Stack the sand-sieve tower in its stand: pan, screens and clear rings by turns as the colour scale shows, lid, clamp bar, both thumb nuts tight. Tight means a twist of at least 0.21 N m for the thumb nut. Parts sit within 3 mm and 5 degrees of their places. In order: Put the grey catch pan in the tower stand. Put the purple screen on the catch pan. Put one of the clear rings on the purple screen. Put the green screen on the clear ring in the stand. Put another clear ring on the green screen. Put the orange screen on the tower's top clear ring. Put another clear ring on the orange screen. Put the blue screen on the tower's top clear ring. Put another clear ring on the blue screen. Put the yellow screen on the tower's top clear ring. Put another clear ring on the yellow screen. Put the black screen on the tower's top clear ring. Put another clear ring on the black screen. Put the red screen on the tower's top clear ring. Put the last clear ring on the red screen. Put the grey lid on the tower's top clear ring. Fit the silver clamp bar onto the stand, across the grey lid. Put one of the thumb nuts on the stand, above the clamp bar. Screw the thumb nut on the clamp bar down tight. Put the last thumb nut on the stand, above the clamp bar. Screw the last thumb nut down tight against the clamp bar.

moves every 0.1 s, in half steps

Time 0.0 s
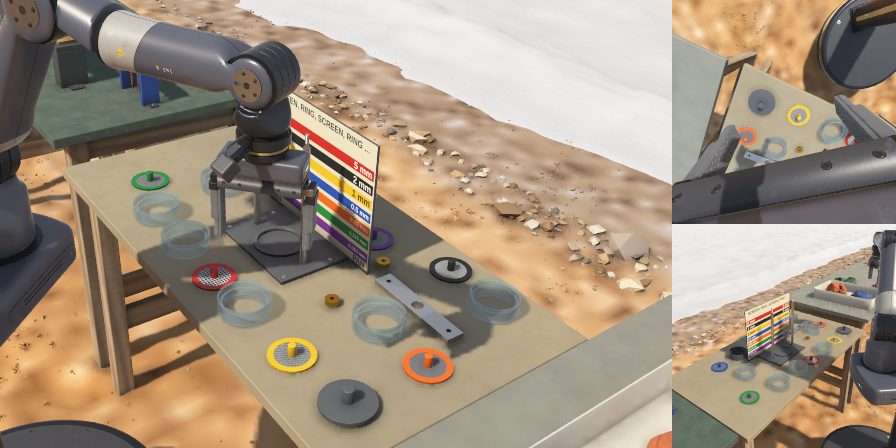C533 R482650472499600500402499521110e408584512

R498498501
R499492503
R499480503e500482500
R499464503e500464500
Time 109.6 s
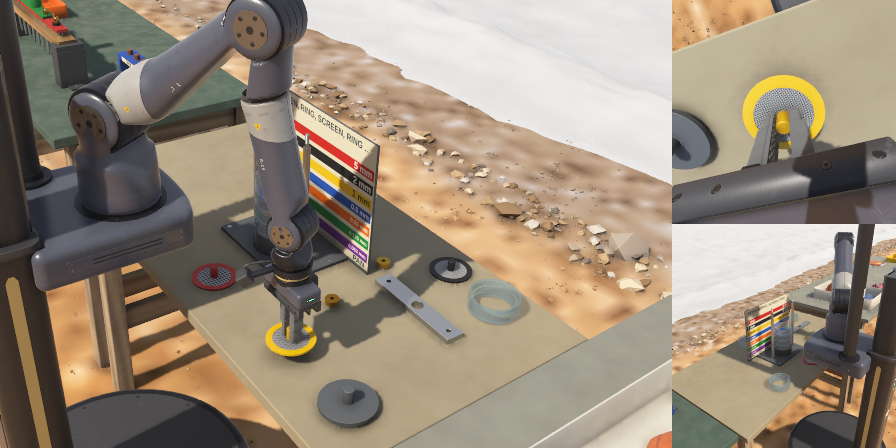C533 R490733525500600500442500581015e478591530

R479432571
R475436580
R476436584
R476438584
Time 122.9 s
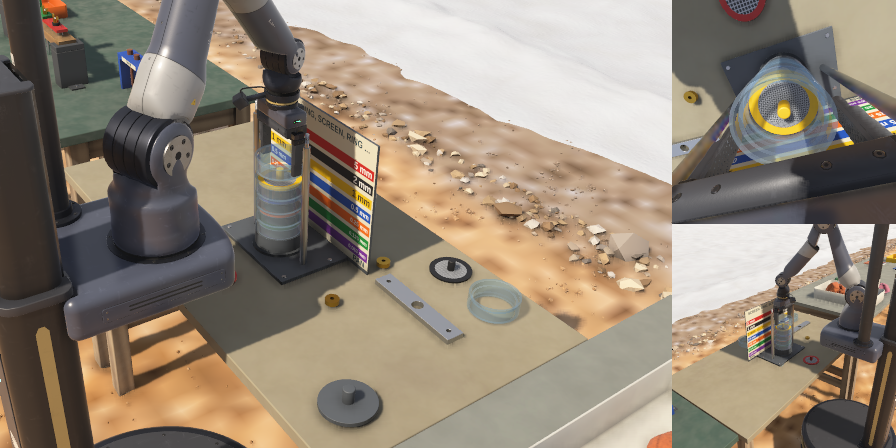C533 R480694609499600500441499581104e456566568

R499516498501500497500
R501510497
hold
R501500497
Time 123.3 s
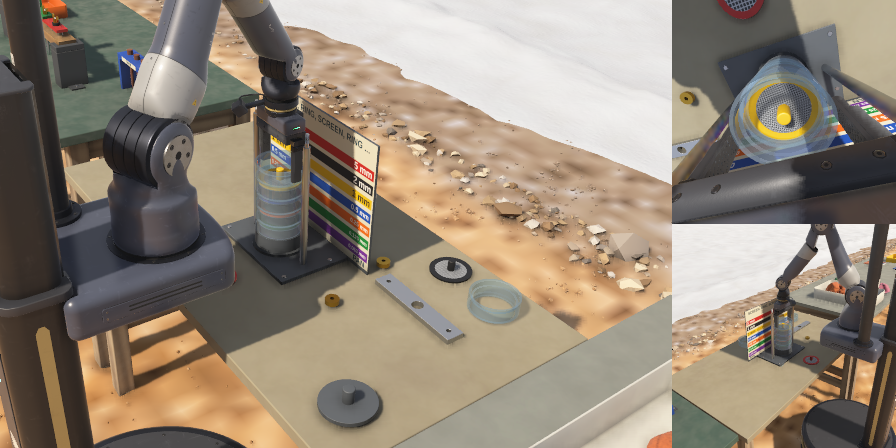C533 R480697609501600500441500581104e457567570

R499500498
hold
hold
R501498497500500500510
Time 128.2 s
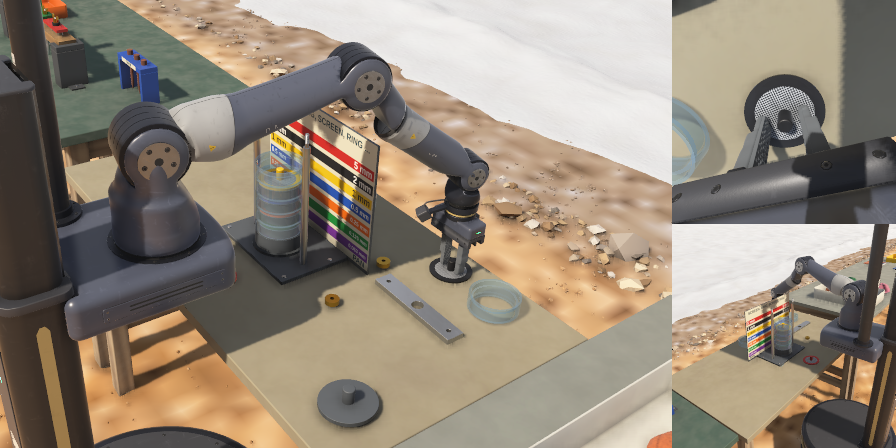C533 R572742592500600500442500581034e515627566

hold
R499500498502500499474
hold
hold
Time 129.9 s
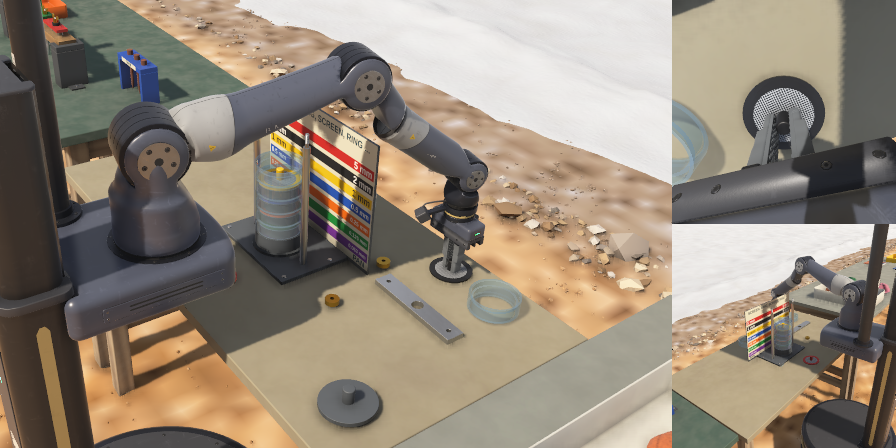C533 R572742592500600501442500581015e515627566

R482446485
R462434467500498500500
R442438449
R428442438
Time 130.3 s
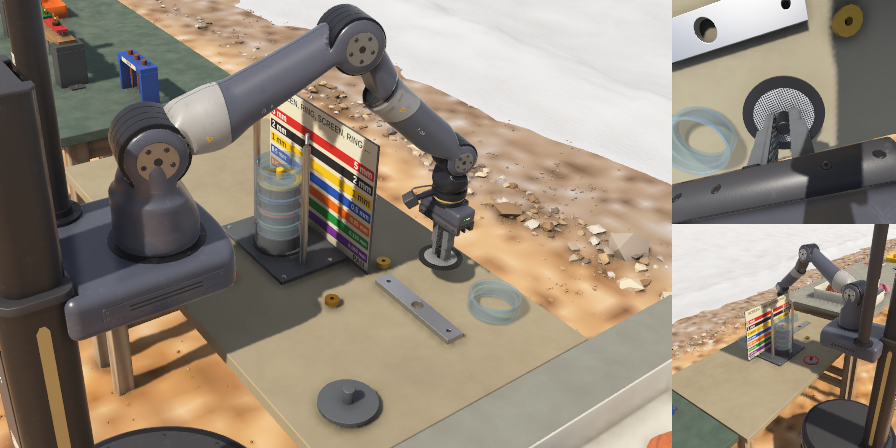C533 R562728584501600501441500581015e510610562

R422450435498498501500
R422452435
R421452438
R417452442
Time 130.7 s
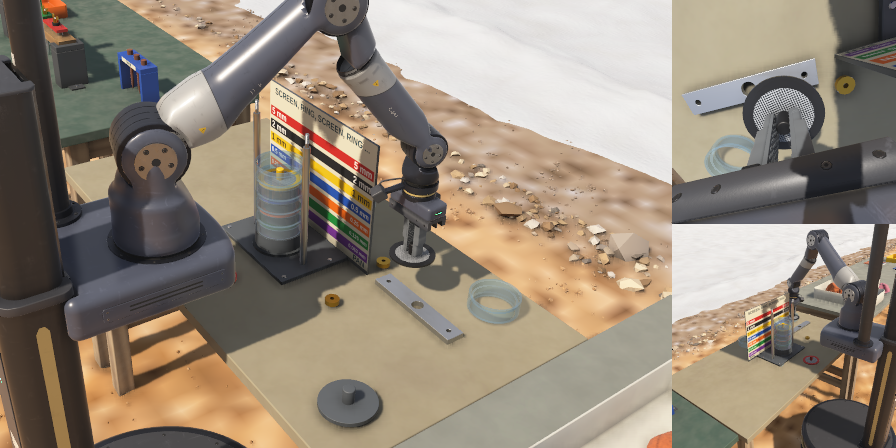C533 R545718570501600500440500580015e502591555

R410450451500498500500
R404450468
R401452487
R398454500499500503500
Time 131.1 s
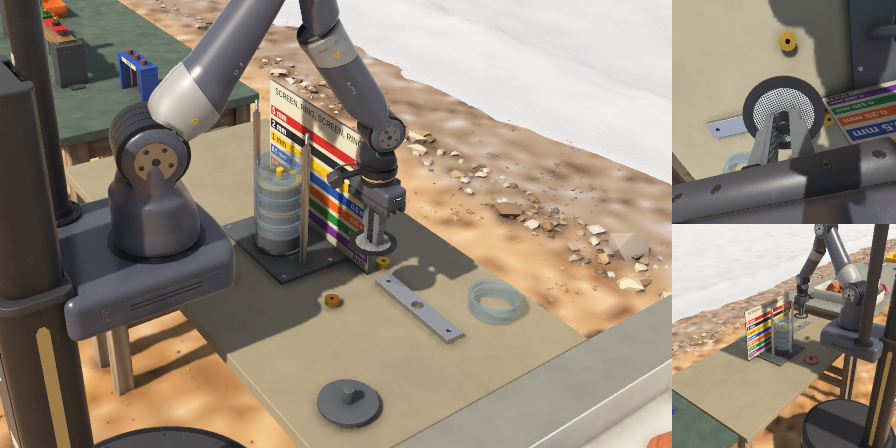C533 R524707565501600501439500580015e488576550

R398454509
R400454513
R400452515500502500500
R400452520
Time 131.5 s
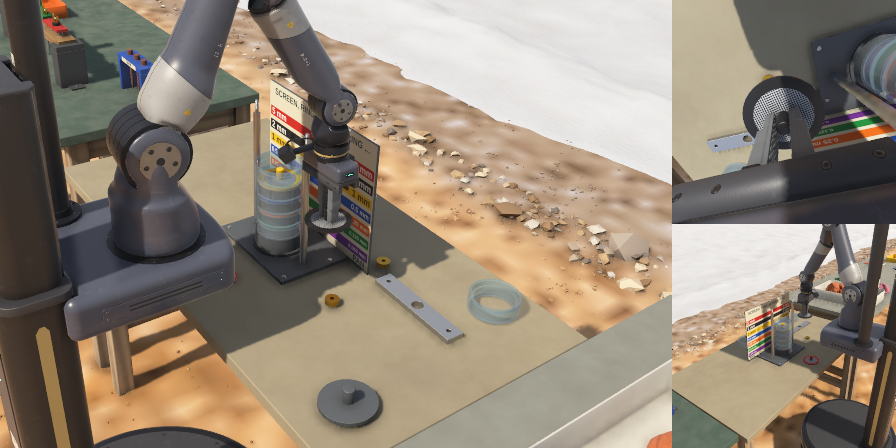C533 R502697568501600500440501580015e471564549

R400452524501502502500
R403452532
R409454542
R420458561
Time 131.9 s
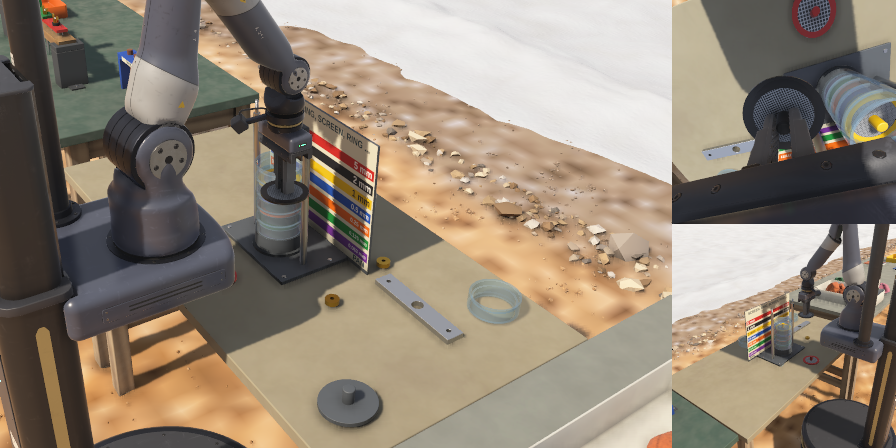C533 R482687575501600500441501580015e451557545

R438462579501502502500
R462472597
R486484606
R510500599
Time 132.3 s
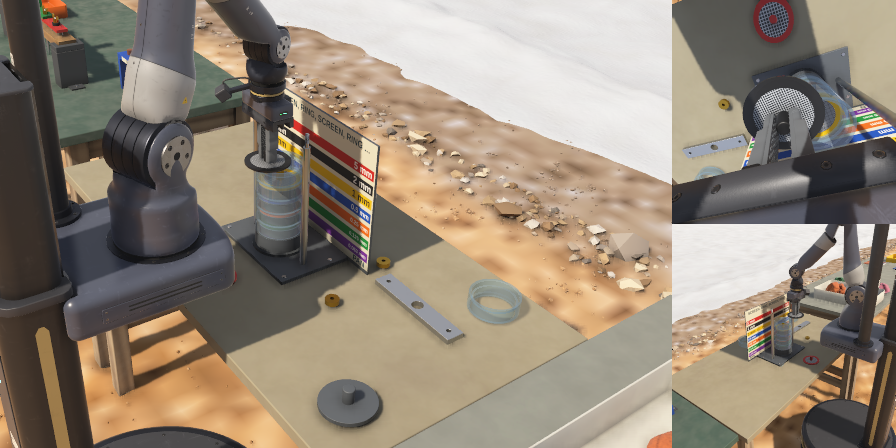C533 R475682596501600500441501581015e446557549

R524512588501500502500
R524518567
R519518547
R512510523
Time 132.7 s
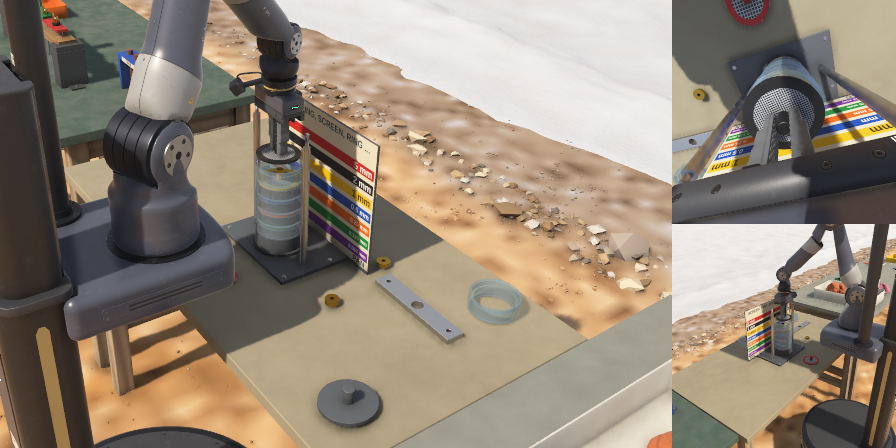C533 R480686609500600500441500581015e452562562

R504502507
hold
hold
R502506499
R503512501
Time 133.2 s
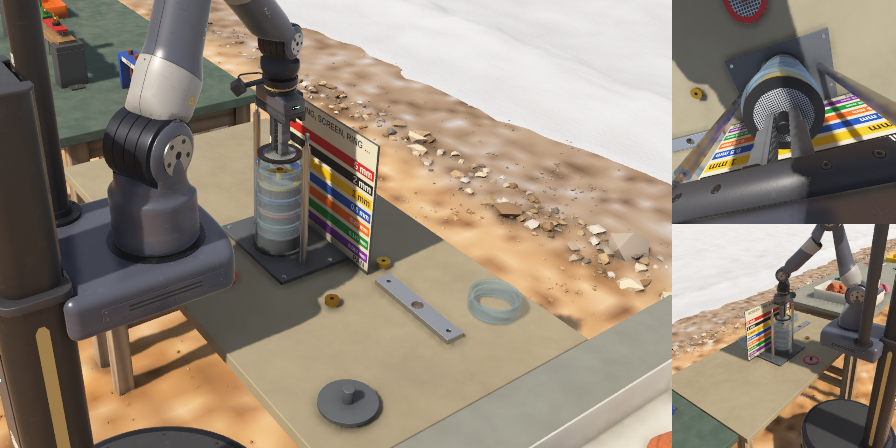C533 R480687609500600500441500581015e453563563

R503518501
R502522499
R501522497
R499518498
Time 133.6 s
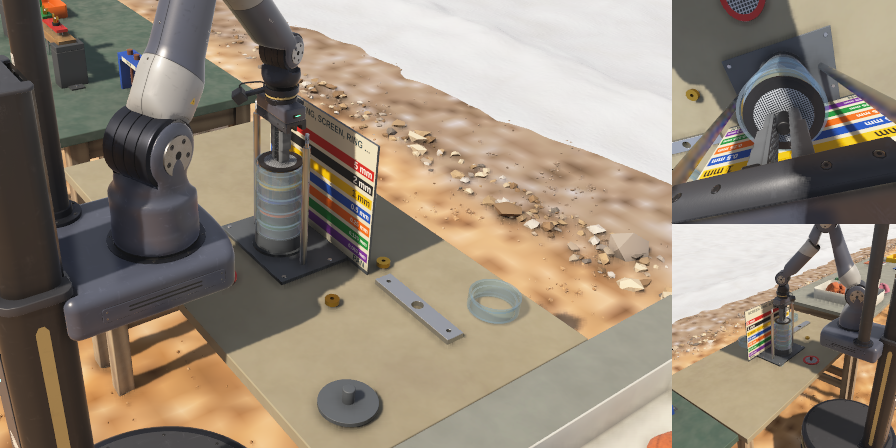C533 R480692610500600500441500581015e455565566

R499510498
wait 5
R501500497
hold
hold
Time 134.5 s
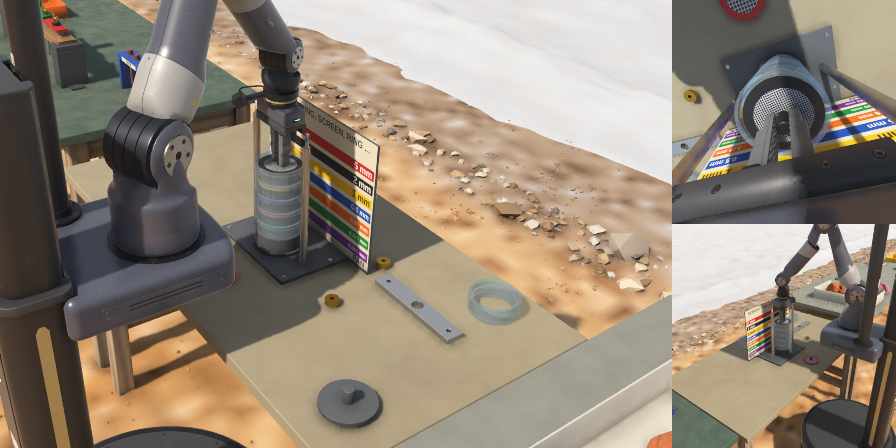C533 R480693610500600500441500581015e455565567

hold
R501498497500500500512
hold
hold
R499500498
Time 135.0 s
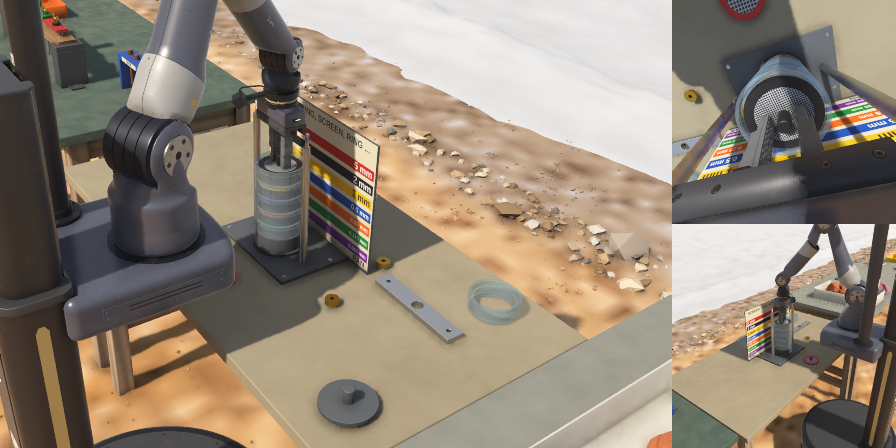C533 R480693609500600500441500581027e455565567

R494486494
R486462488
R477448474500502500540
R472452454500504500540
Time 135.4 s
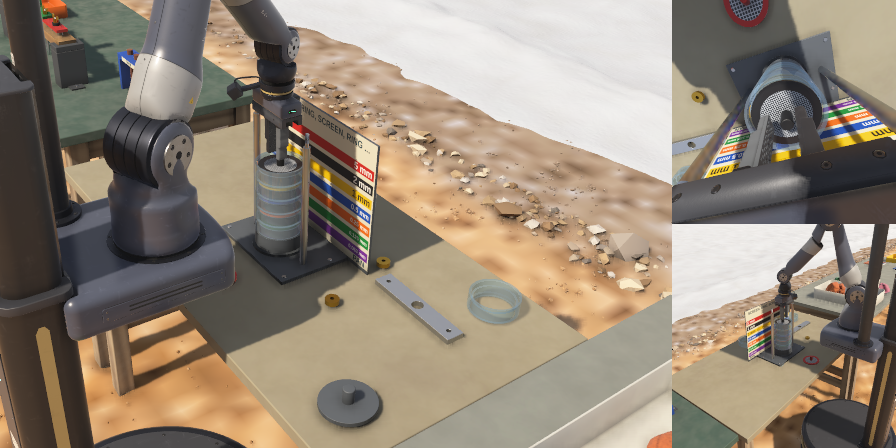C533 R478686607500600500442500581028e451561561

R486464434500504500540
R515476416500502500540
R540490407500498500540
R553500406500496500540
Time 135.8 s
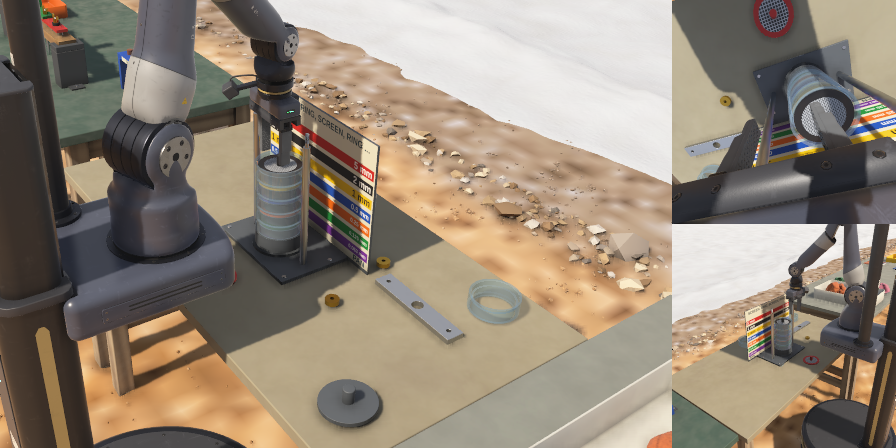C533 R479681590500600501443500582064e447557547

R562512412498496501540
R566524419497494499537
R572536429499494498500
R578546440499496498500
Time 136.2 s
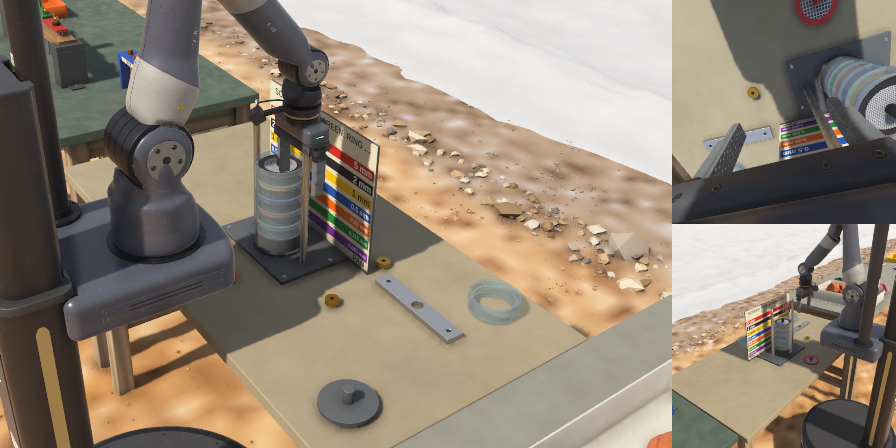C533 R493686573500600501440499580100e454558544

R585550452
R590550467
R594552479
R596550485
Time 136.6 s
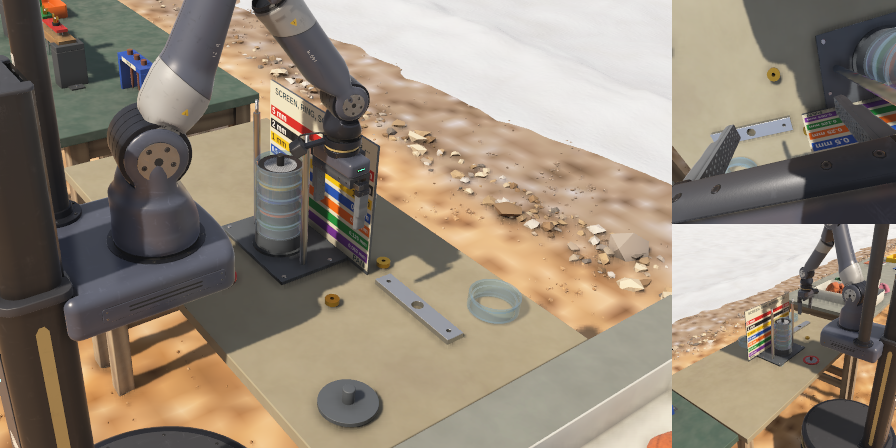C533 R512696565500600501439499579110e473565547

R598550488
R597548491
R595546492
R598544493
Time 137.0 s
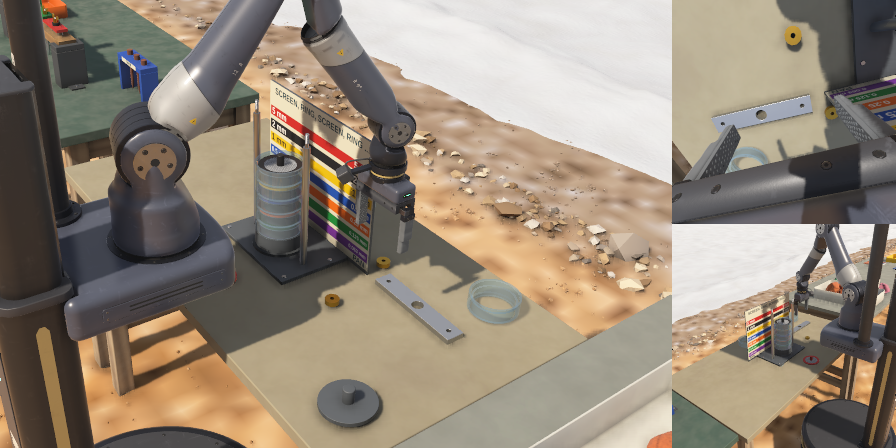C533 R533707563500600500439499579110e490577548

R599544495
R596542494
R596540494
R598538493
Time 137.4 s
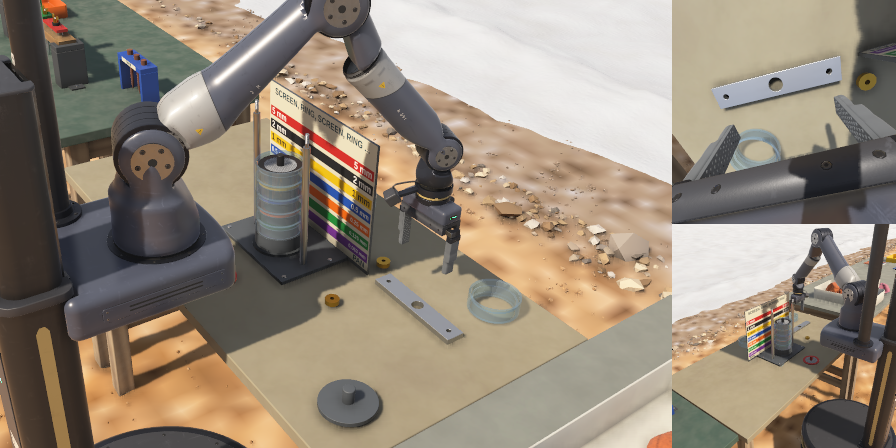C533 R555716562500600500439499579110e504591548

R596538494500502500500
R598538493
R592536494501502497500
R583532495501502497500
